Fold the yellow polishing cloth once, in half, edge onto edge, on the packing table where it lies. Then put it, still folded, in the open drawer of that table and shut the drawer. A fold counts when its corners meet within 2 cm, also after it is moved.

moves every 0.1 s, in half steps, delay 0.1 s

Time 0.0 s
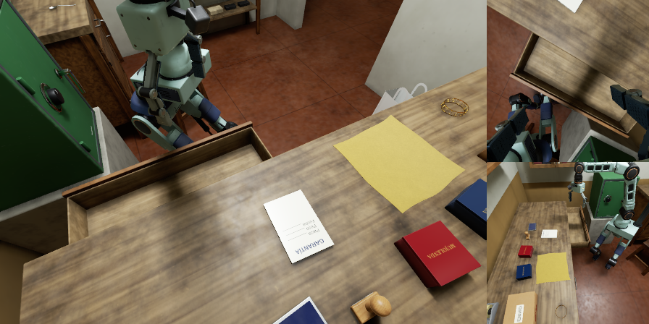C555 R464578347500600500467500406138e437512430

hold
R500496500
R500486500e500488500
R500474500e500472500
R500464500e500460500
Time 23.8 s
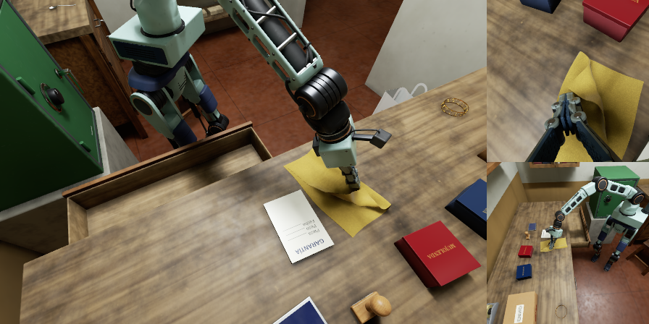C555 R561629326547587487473500404000e470527387

hold
R497502492501500503510
R495502485500500504516
R493502484
R494502487500500500521
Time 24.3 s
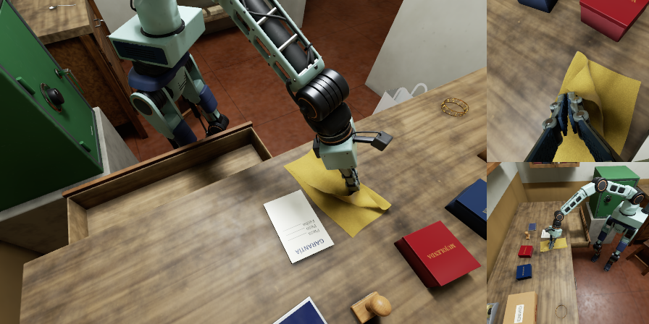C555 R560629324546588487473500404014e471528387

R494504487
R495504485500500500521
R497506486
R497506486500500500521
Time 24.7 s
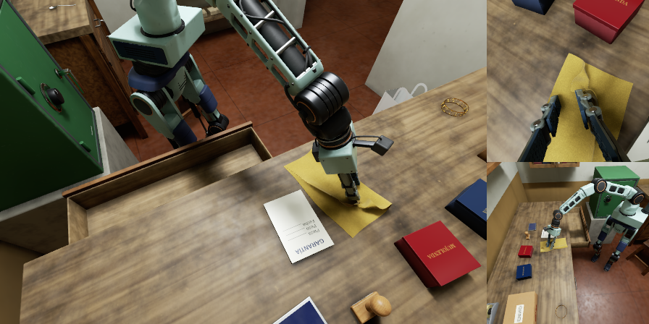C555 R559628321546588487473500404040e470530385

R497508486
R495508485499500502521
R495508485
R498510484500500500520
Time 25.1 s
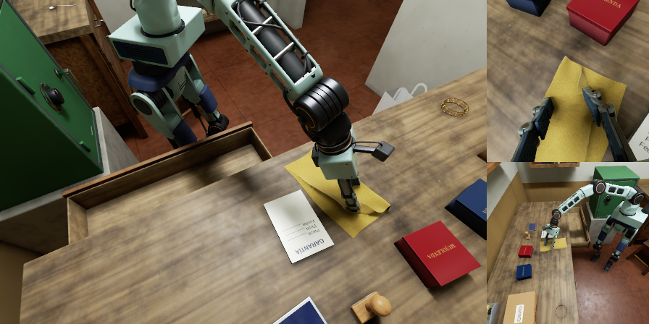C555 R559628317546588487473500404066e470533384

R498510484
R498512484499500502520
R498512484
R498512484497500501519
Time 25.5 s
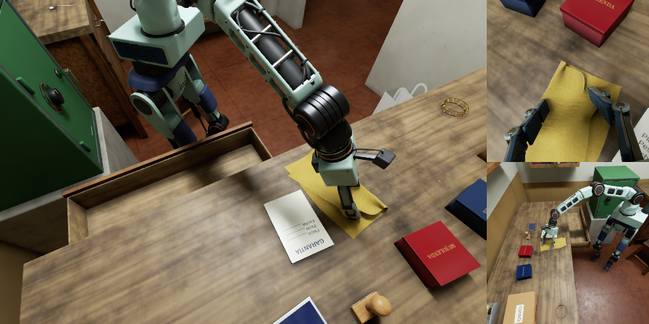C555 R558630314546588488473501404090e471538383

R498512482
R500512483500500500518
R502512484
R502512484498500499517
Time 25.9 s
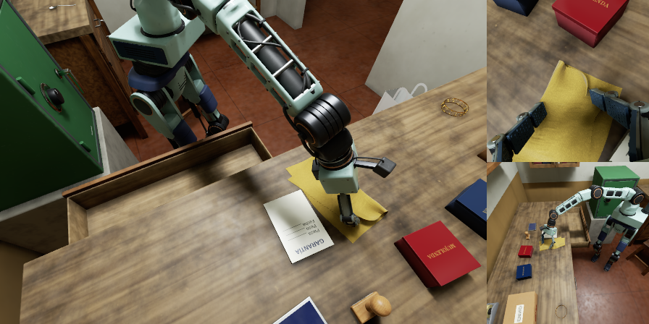C555 R558632311546588488474501404115e472544383

R503508488
R502504494500500500506
hold
R501502498
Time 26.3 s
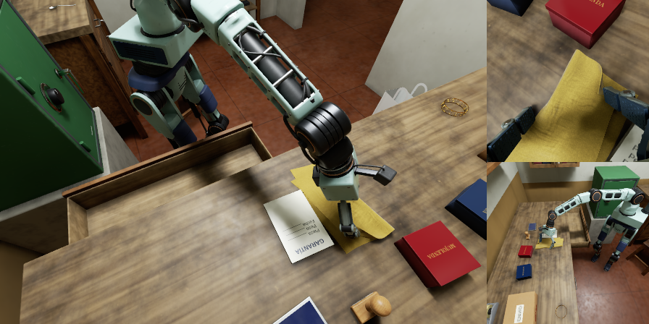C555 R558633309546588488474500404133e472548383

R498500495500500494500
R496494488503500488500
R493484480503502482500
R491474479504502478500
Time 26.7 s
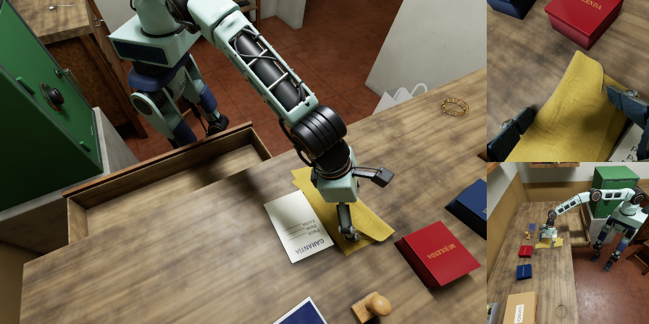C555 R558632307551585489473503404135e468547380

R484448492502500484500
R480430507500498494496
R479438522499494504497
R478464530496488511491
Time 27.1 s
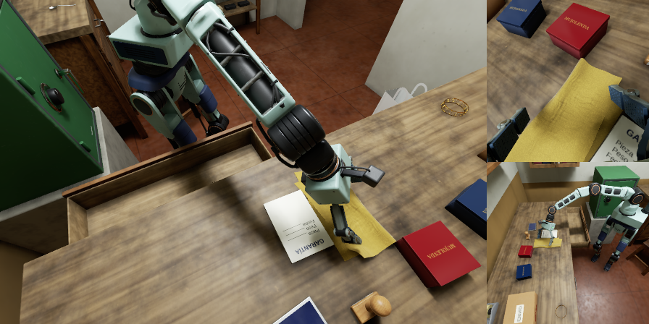C555 R554620306559580489474506404133e460535379

R481484533493480517500
R482490536493476519488
R481492542492474520500
R478492545491472522494
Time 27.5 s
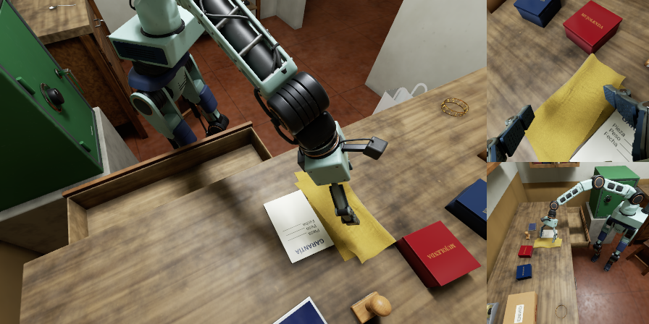C555 R550617314550586493489498401120e460526382

R477490547491472522500
R477490547491474522493
R477490549489474522500
R475490548490474520494
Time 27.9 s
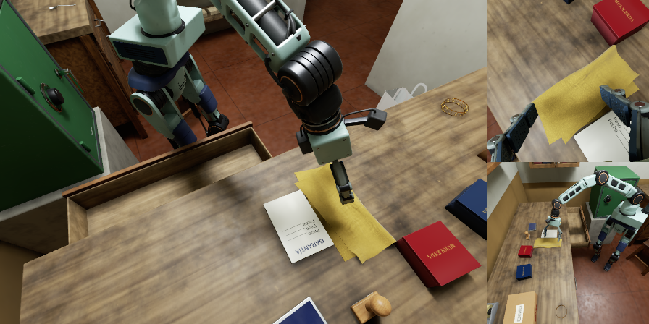C555 R545614324537593495510490401108e462516388

R477490549492474520500
R477490549491474522494
R477490547491474522500
R475490546491472522494
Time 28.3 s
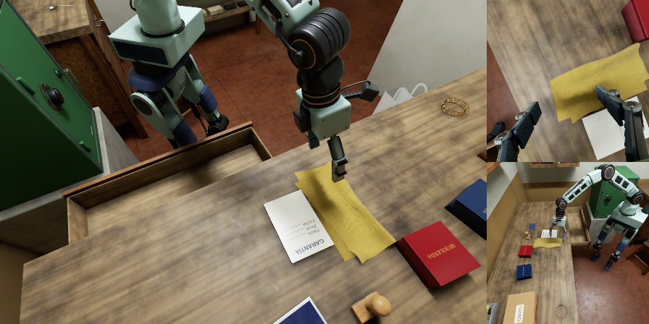C555 R540612335523597493532486406097e464507394

R477490547491474522500
R478492545492476520497
R484494535494480515500
R489496523496486511500
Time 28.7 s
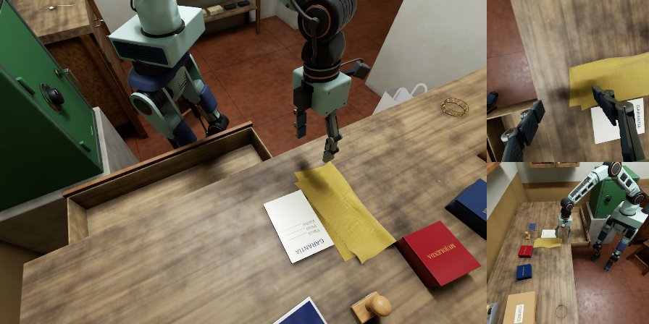C555 R535610345510599490551486415088e466501401

R494498510
hold
hold
R500500500
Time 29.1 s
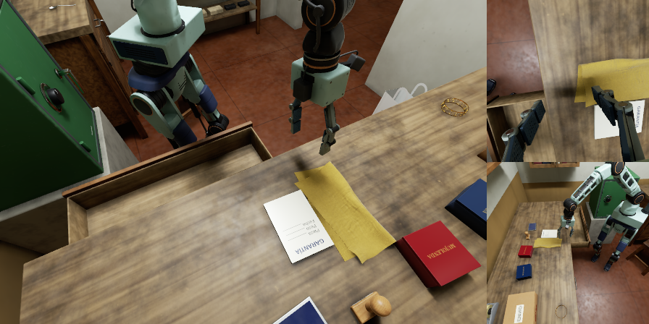C555 R534610347507599489555487418088e467500402

R501500498
R506502491498502499500
R510506480498504499500
R522510461496510499500
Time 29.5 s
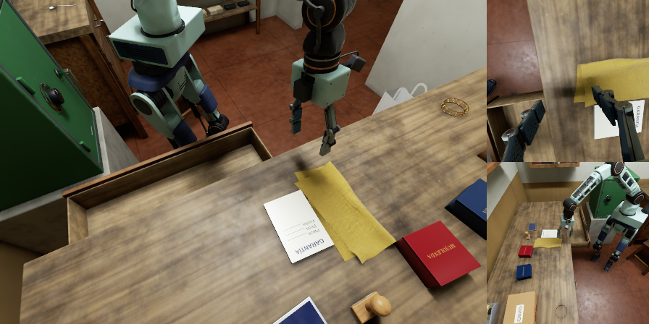C555 R534610346507599488555486417088e468502402

R532512441495514496497
R542516426493516495500
R544518421491518496500
R543518422491520496500
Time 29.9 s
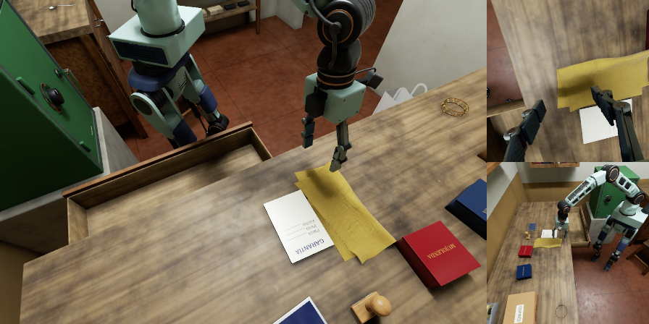C555 R542613332507598484545482412085e475516396

R539518429491518494500
R531528443491514494500
R522538461494508498500
R512536479
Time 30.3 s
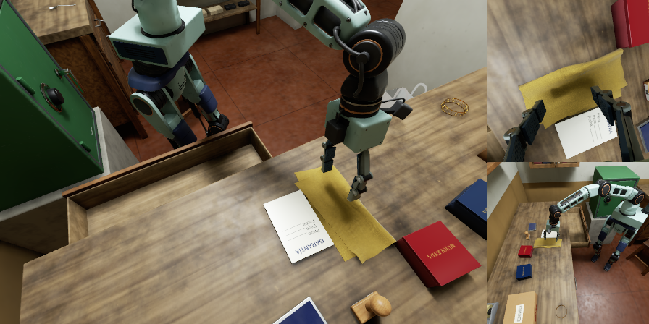C555 R549619319508597478533477409085e482535393

R504528491
R501512498
hold
hold
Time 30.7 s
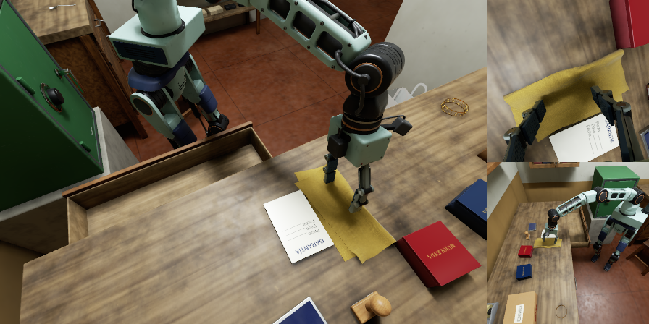C555 R550624317508597478533476409085e483538392

hold
R500502500
R500508500
R500512500
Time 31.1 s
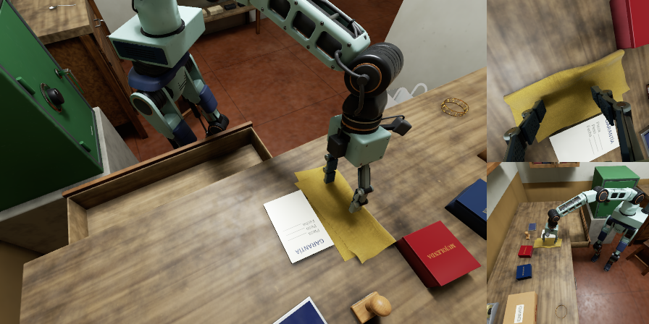C555 R550624317508597478533476409085e483538392

R500512500499500497500
R500510500
R500510500
R500512500
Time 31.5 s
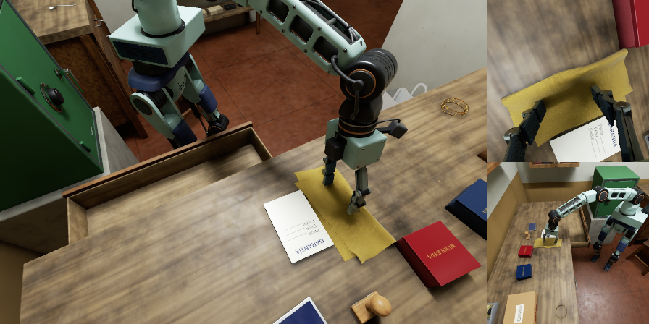C555 R550627317509597477532475409085e483538392

R500512500
R500500500
hold
hold
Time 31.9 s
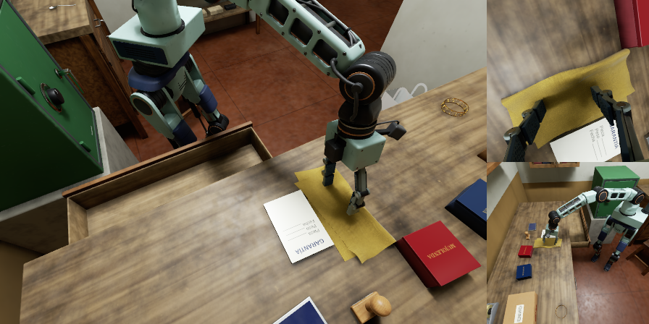C555 R550627317509597477532476409085e483538392

hold
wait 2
R499502508
R499504519499500502500
R498502532501498503500
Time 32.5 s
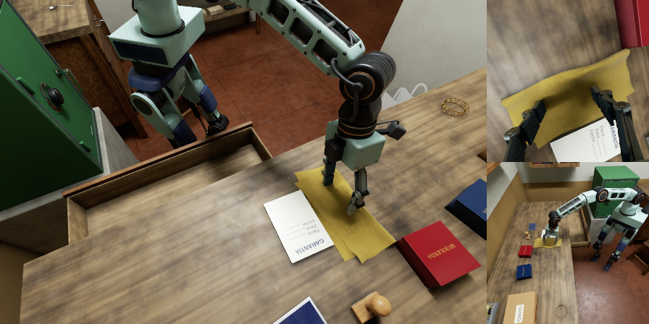C555 R550627318509597477532476409085e483536393

R499502540502496501500
R500500543500496500500
R500500543500496500500
R500500543500496500500
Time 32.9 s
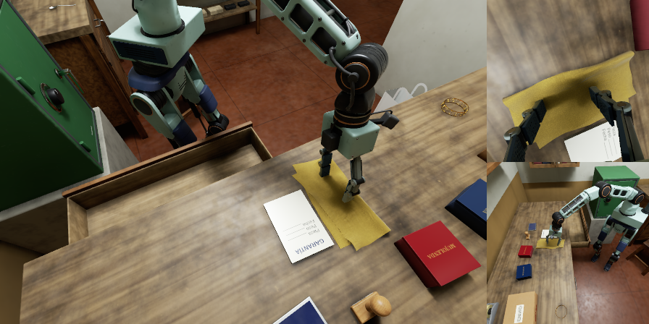C555 R550627327508597477535476410085e482526396

R500502545500496500500
R500502543500494500500
R500500543
R501498541502496501500
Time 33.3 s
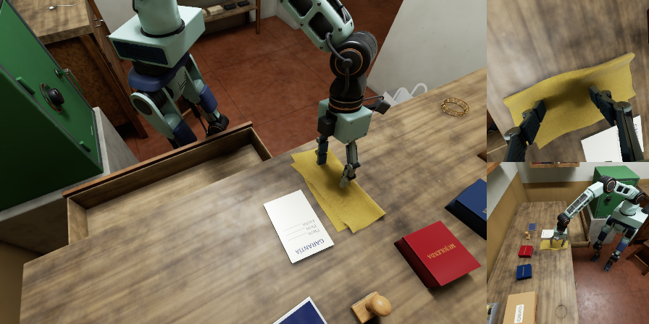C555 R550628336510597477538475411085e482518400

R500492539502496501500
R495470517
R493450495503498499500
R488464480512498492500
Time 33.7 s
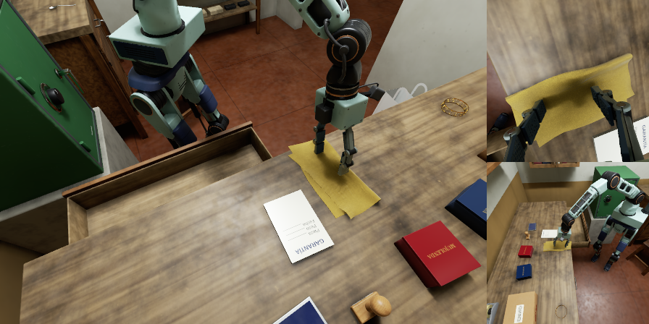C555 R549623342510597478540476412085e479512403

R487490473523498485500
R482506465531496482500
R479510462531496482500
R476512458530496479500
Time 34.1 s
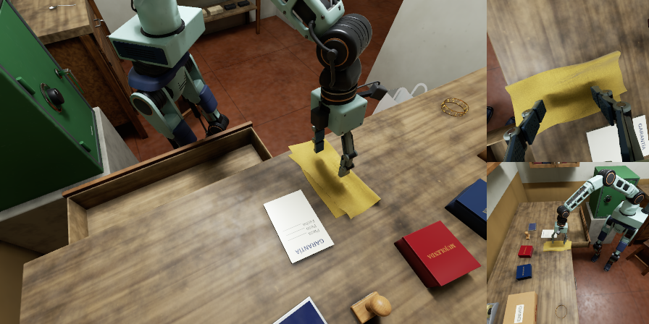C555 R546620336520598495540487409085e469519390

R479512462529496481500
R482510469523498485500
R490506481515500489500
R495502491507500494500
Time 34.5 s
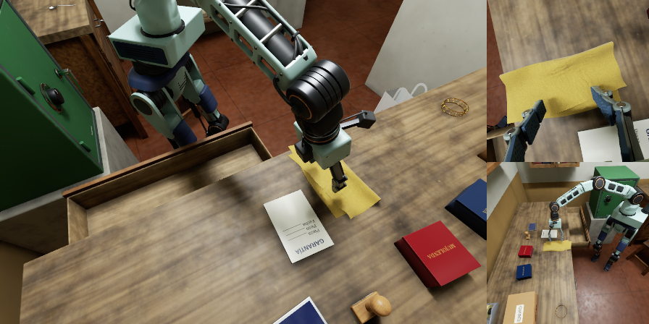C555 R542622328532594514542499409085e462532380

hold
hold
hold
R497510501500506500500
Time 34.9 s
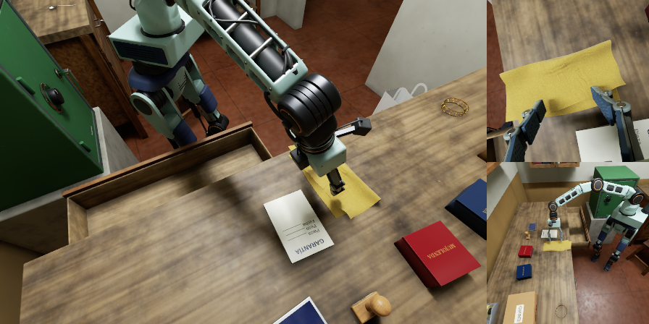C555 R541623328534593516542500409085e462533380

R494518504500512500500
R491522505502516501500
R492520503502514501500
R495512502500508500500
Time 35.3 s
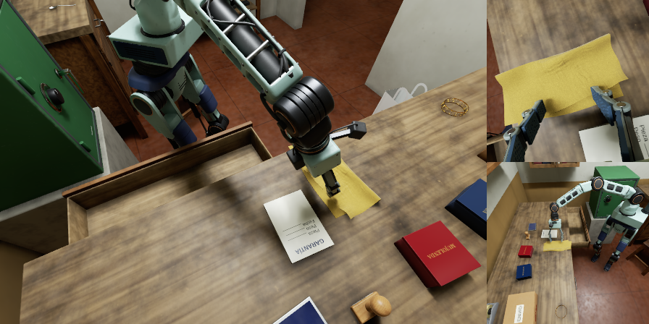C555 R540626328535593514533501406085e460531380

R497504501500504500500
hold
hold
hold
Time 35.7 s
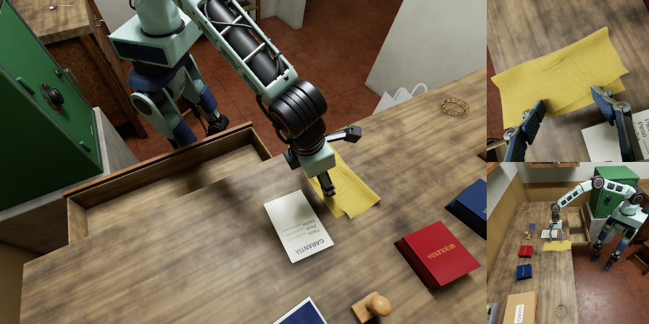C555 R540627328535593512530501405085e460530380

R502504501
R500510500
R500512500
R500510500
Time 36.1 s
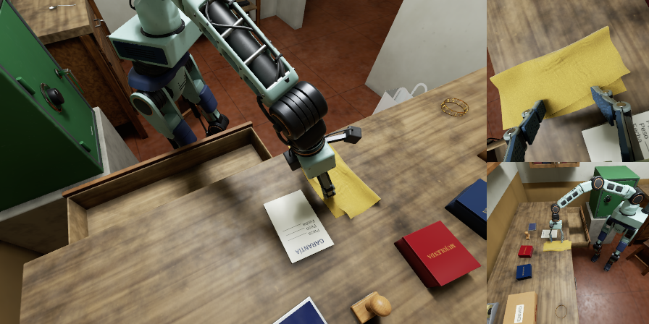C555 R540629329535593513531501405085e460531380

R500510500
R500500500
hold
hold
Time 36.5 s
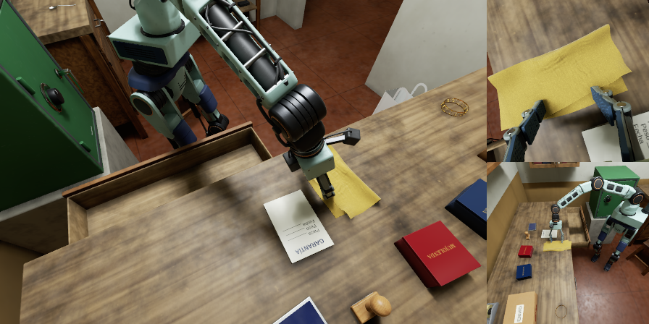C555 R540629329535593513531502405085e460531380

hold
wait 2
R500504500
R499506502500498500500
R499506502
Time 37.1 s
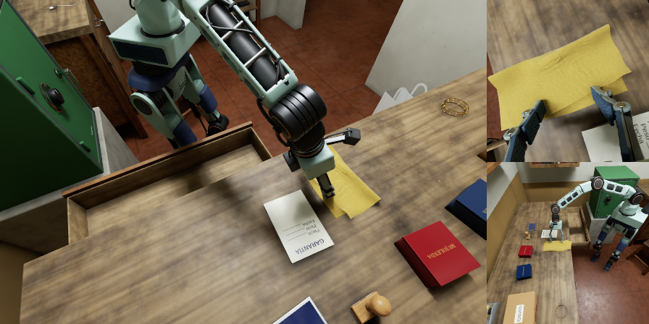C555 R540629329535593513531501405085e460531380

hold
hold
R500508500504500501500
R500508500506500502500
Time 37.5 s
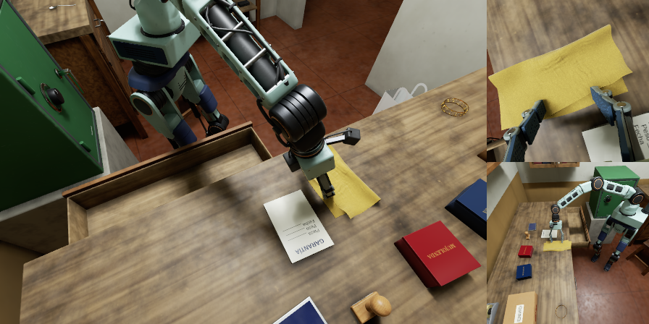C555 R540629329535593514531503405085e461533380

R500508500
hold
R499510502502500501500
hold
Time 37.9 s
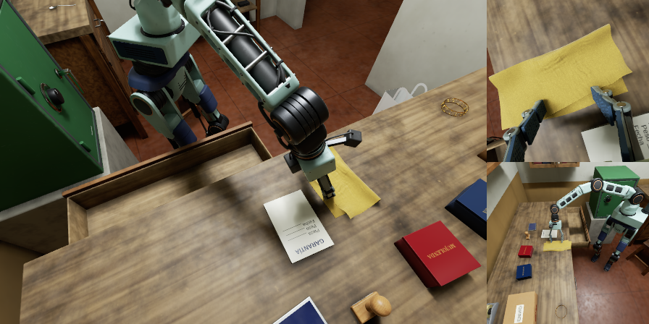C555 R540629328535593515531503405086e461533379

hold
R499510502502500501500
hold
R499510502502500501500
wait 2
R499512504
R497512507502500501504
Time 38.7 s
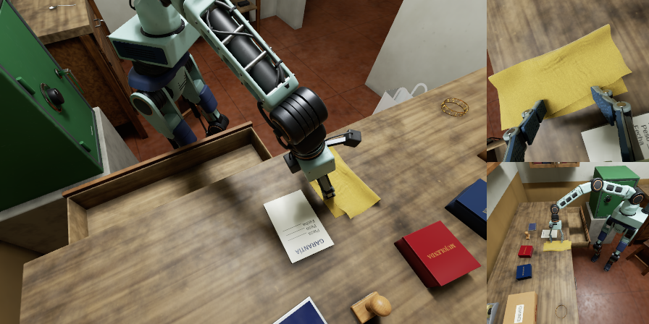C555 R540629328535593514531503405086e461533379

R497512507
R498514510502500501508
R497514507
R497512507502500501504
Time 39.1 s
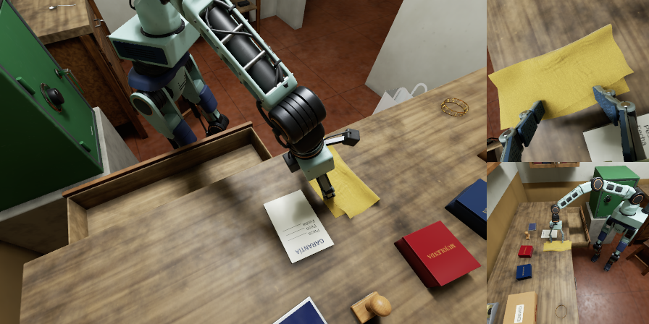C555 R540630329536592514531502405094e460532379

R498514510
R497512507503500503503
R498512510
R497512507502500501504
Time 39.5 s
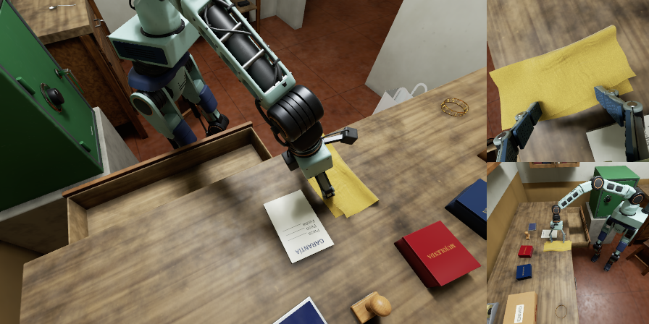C555 R540630330535593514531502405103e460531380

hold
R499510504
hold
hold
